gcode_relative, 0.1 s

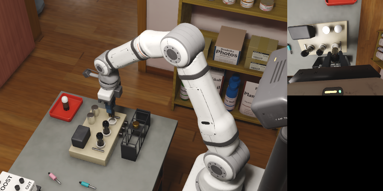R 532 -119 975, 0 1 -100, 11 -99 -1, 24. Base. Camera -14 794 2162, 28 -62 -73, -91 -41 0

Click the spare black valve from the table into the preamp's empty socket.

G91 G1 X0.0 Y0.0 Z0.0 A0.0 B0.0 C0.0 S0.2
